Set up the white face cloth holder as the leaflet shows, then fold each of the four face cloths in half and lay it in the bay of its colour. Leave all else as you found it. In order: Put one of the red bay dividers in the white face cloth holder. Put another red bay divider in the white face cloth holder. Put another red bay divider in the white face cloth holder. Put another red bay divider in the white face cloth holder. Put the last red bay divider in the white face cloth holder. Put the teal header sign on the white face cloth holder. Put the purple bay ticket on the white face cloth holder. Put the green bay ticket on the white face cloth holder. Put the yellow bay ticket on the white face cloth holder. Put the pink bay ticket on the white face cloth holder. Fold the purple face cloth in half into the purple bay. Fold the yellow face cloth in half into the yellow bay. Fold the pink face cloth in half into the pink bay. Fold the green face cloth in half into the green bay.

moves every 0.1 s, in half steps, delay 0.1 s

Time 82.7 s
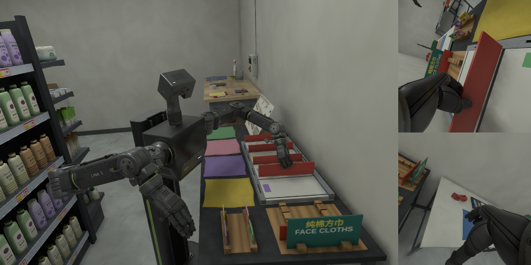C522 R474616381500600500586500449081t513490603i518589604m503590605r489590602l476588586e386597415 L597673539536593494535492593000t513466605i517452606m503456605r489460602l477458592e545614617

hold
L497502501500498500500t497470483
L496504503498496499500
L496508503
L496510503
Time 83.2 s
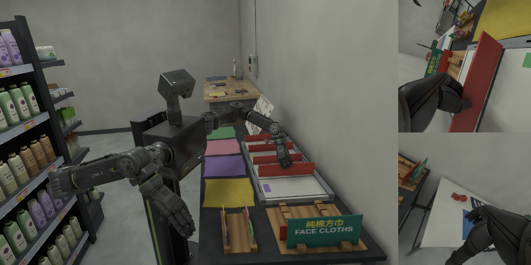C522 R474616381500600500586500449081t513490603i518589604m503590605r489590602l476588586e386597415 L597673539536593494534492594000t513466605i517452606m503455605r489459602l477458592e545614617

L497512501
L497514501
L497514501
L499514502
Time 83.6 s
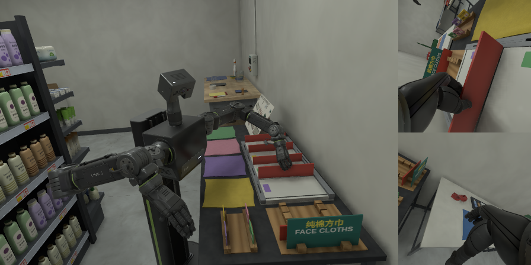C522 R474616381500600500586500449081t513490603i518589604m503590605r489590602l476588586e386597415 L596676539537593494534493594000t513466605i517452606m503455605r489459602l477458592e545614617

L499512502
L497512501
hold
hold
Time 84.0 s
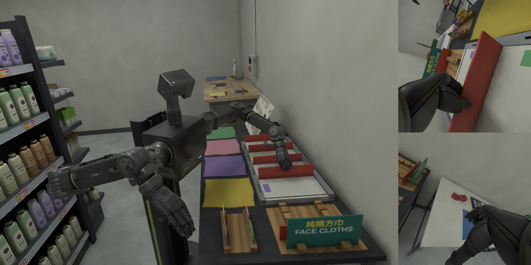C522 R473616381500600500586500449081t513490603i518589604m503590605r489590602l476588586e386597415 L597677539537593494534493594000t512466605i517452606m503455605r489459602l477458592e545614617

hold
L498506504
L498502504499498502500
L499500502
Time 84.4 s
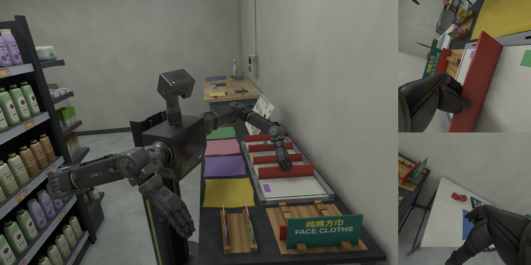C522 R473616381500600500586500449081t513490603i518589604m503590605r489590602l476588586e386597415 L596677539537593494534493594000t512466605i517452606m503455605r489459602l477458592e545614617

L499496502
hold
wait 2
L497494501
L497492501
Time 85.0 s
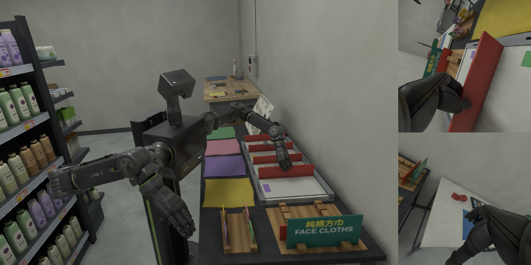C522 R474616381500600500586500449081t513490603i518589604m503590605r489590602l476588586e386597415 L597677539537593494533493594000t512466605i517452606m503455606r489459602l477458592e545614617

hold
hold
hold
hold
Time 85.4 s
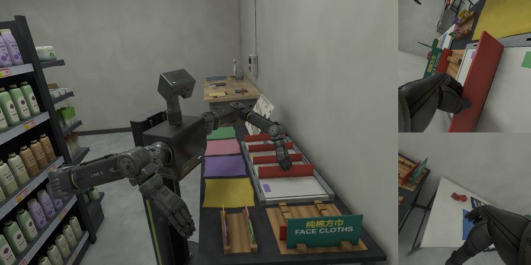C522 R474616381500600500586500449081t513490603i518589604m503590605r489590602l476588586e386597415 L596676539537593494533493594000t512466605i517452606m503455606r489459602l477458592e544614617

L499498502498496499500
L499498502496494498500
hold
hold
hold
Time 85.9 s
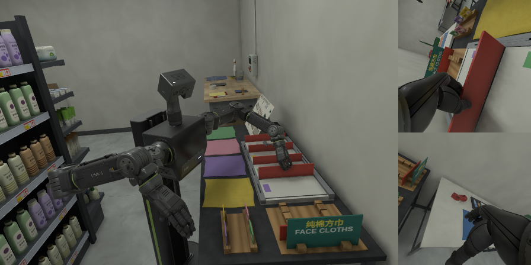C522 R474616381500600500586500449081t513490603i518589604m503590605r489590602l476588586e386597415 L597676539537593493531494595000t512466605i517452606m503455606r489459602l477458592e544614617

L497498501
Lt498471484r502506497
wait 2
L499502502
L499504502
L497508501
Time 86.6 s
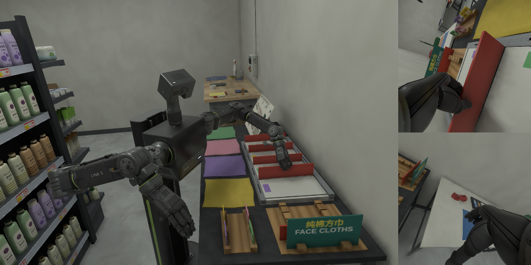C522 R474616381500600500586500449081t513490603i518589604m503590605r489590602l476588586e386597415 L597676539537593493530495595000t512466605i517452606m503455606r490459602l477458592e544614618

L497510501
L497510501
hold
hold
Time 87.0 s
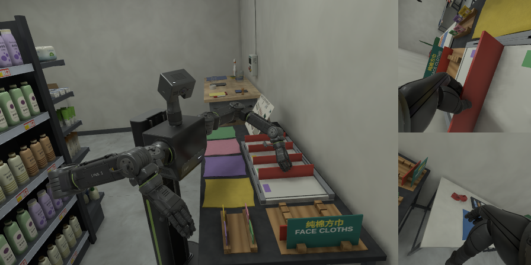C522 R474616381500600500586500449081t513490603i518589604m503590605r489590602l476588586e386597415 L596678539537593493531495595000t512466605i517452606m503455606r490459602l477458592e544614617

hold
hold
L499504502
L499508502
L497510501
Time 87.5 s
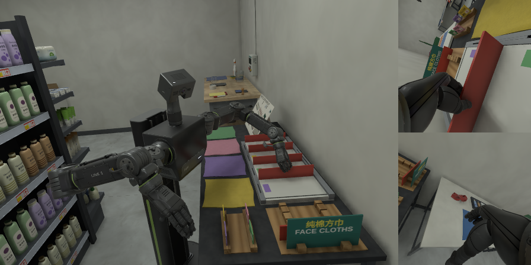C522 R474616381500600500586500449081t513490603i518589604m503590605r489590602l476588586e386597415 L596678539537593493530495595000t512466605i517452606m503455606r490459602l477458592e544614617

L497510501
L497510501
L497512501
L497512501
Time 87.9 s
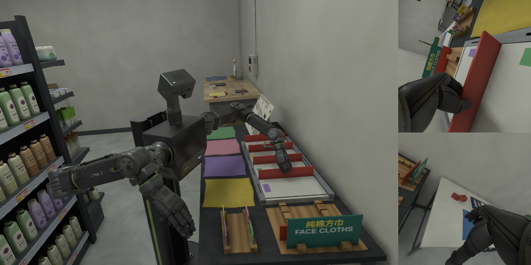C522 R474616381500600500586500449081t513490603i518589604m503590605r489590602l476588586e386597415 L597680539537593493530495595000t512466605i517452606m503455606r490459602l477458592e544615617

L497510501
L497506501
hold
hold
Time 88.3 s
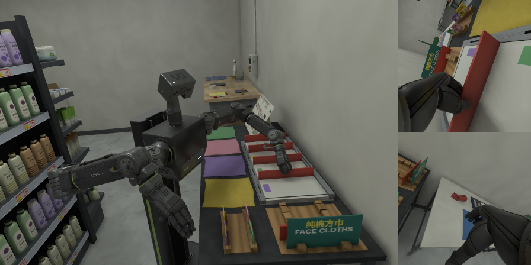C522 R473616381500600500586500449081t513490603i518589604m503590605r489590602l476588586e386597415 L596682539538592493530495595000t512466605i517452606m503455606r490459602l477458592e545615617

hold
Lt499484494i500511496m501504498r500503499
Lt500499500i500500501m500501500r500501500
L499504502t500501500i500499500m500499500r500499500l500499500
L499504502t500501500i500498500m500498500r500498500l500498500
Lt500501499i500495500m500497500r500497500l500497500
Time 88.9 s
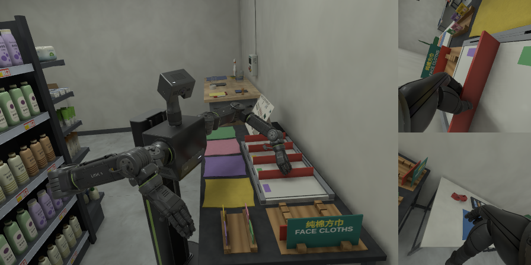C522 R473616381500600500586500449081t513490603i518589604m503590605r489590602l476588586e386597415 L596682539537592493530494595004t512469605i517451607m503454606r489458602l477458592e545615617

Lt500502499i500497499m500497500r500497500l500496500
Lt500507499i500495499m500493500r501492500l500489500
Lt500506500i500498499
Li501499499r500493500l500494500
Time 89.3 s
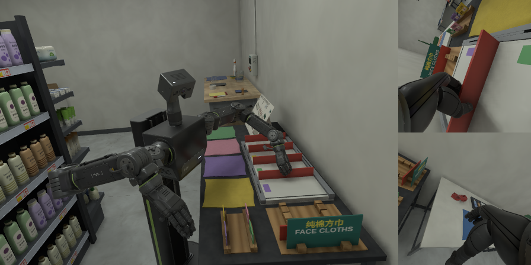C522 R474616381500600500586500449081t513490603i518589604m503590605r489590602l476588586e386597415 L596682539537593493530495595013t512472604i517446606m503449606r490452602l477450592e545615616

Li501501500m500499500r500495500l500496500
Ll500498500
hold
Lt500499500
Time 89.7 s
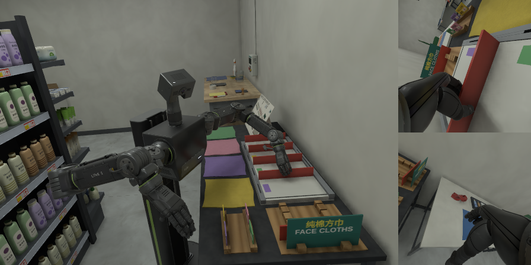C522 R474616381500600500586500449081t513490603i518589604m503590605r489590602l476588586e386597415 L596682539537593493530495595016t512475605i518446606m503447606r490446602l477445592e545615616

hold
hold
hold
hold
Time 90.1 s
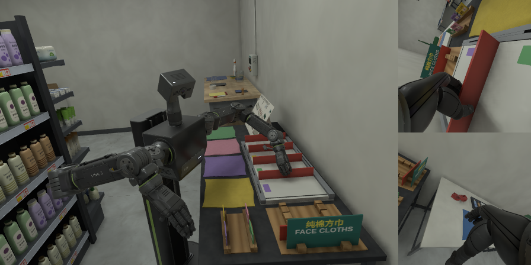C522 R473616381500600500586500449081t513490603i518589604m503590605r489590602l476588586e386597415 L596682539537593493530495595016t512474605i518446606m503447606r490446602l477445592e545615617

hold
hold
L497474501
L498450499
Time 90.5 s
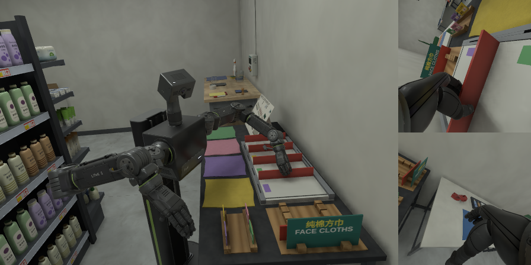C522 R474616381500600500586500449081t513490603i518589604m503590605r489590602l476588586e386597415 L596682539537593493530495595015t512474605i518446606m503447606r490446602l477445592e545615617

L499430490
L498426474
L499436436
L498454401e555498450
